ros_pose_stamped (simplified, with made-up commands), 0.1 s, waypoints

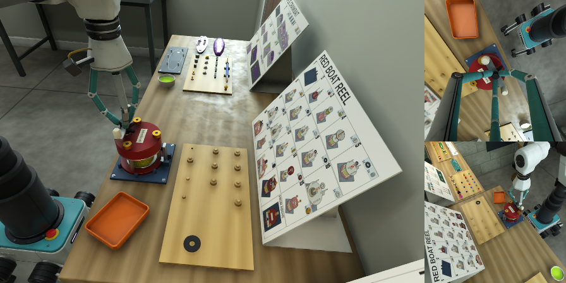R 437 -7 139, -1 0 -100, -55 83 1, 14, tips 0 -13 199, 11 8 200, -12 6 199. Base. Camera 662 -470 530, -2 73 -68, 99 8 6
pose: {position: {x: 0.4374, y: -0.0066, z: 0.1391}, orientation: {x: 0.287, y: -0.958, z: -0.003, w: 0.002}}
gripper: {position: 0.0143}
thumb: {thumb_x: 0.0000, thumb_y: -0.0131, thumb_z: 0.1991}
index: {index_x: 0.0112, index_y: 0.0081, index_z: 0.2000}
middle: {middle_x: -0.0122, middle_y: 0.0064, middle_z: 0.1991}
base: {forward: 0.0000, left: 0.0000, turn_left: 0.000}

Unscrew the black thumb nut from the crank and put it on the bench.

pose: {position: {x: 0.4365, y: -0.0070, z: 0.1389}, orientation: {x: 0.587, y: -0.810, z: -0.001, w: -0.002}}
gripper: {position: 0.0000}
thumb: {thumb_x: 0.0000, thumb_y: -0.0062, thumb_z: 0.1967}
index: {index_x: 0.0016, index_y: -0.0019, index_z: 0.1957}
middle: {middle_x: -0.0002, middle_y: 0.0026, middle_z: 0.1951}
base: {forward: 0.0000, left: 0.0004, turn_left: 0.000}
